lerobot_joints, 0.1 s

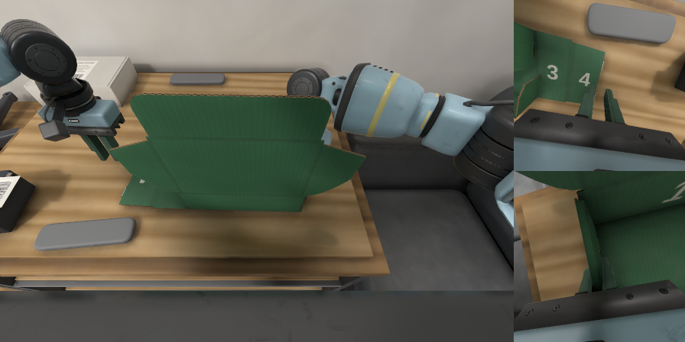R joints 107 21 -90 77 104 -97 58, 481 -100 843, -44 2 -90, 3 100 1, 10. L joints 135 54 -113 102 101 -84 44, 491 316 922, -8 3 -100, 2 100 3, 18. Torso joints 397. Base. Head 0 55. Camera 187 0 1290, 58 0 -82, 0 -100 0
{"right_j1.pos": 106.7, "right_j2.pos": 20.6, "right_j3.pos": -90.4, "right_j4.pos": 76.5, "right_j5.pos": 103.7, "right_j6.pos": -97.5, "right_j7.pos": 58.0, "right_grip.pos": 9, "left_j1.pos": 135.0, "left_j2.pos": 53.9, "left_j3.pos": -113.4, "left_j4.pos": 102.2, "left_j5.pos": 100.6, "left_j6.pos": -83.8, "left_j7.pos": 43.8, "left_grip.pos": 17, "t1.pos": 397.0, "forward.pos": 0.0, "left.pos": 0.0, "turn_left.pos": 0.0, "pan.pos": 0.0, "tilt.pos": 55.0}

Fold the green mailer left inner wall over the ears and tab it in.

{"right_j1.pos": 105.2, "right_j2.pos": 19.1, "right_j3.pos": -90.8, "right_j4.pos": 72.4, "right_j5.pos": 105.6, "right_j6.pos": -99.5, "right_j7.pos": 55.3, "right_grip.pos": 7, "left_j1.pos": 130.8, "left_j2.pos": 57.0, "left_j3.pos": -114.7, "left_j4.pos": 103.9, "left_j5.pos": 92.9, "left_j6.pos": -77.4, "left_j7.pos": 43.8, "left_grip.pos": 14, "t1.pos": 396.4, "forward.pos": 0.0, "left.pos": 0.0, "turn_left.pos": 0.0, "pan.pos": -0.2, "tilt.pos": 55.0}
